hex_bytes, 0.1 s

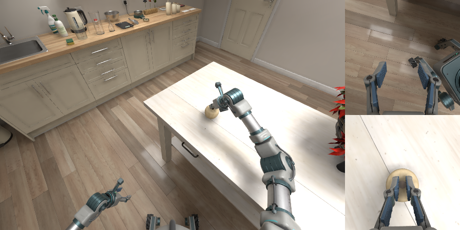R 241 614 594, -12 82 56, 96 -5 28, 13. L -284 952 204, 26 89 37, 82 -1 -57, 66. Base. Head 0 49. Camera 1305, 0 76 65, 100 0 0

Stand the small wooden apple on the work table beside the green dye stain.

8017FC8017FA8017FBFDE800800800800800800513800800800800800
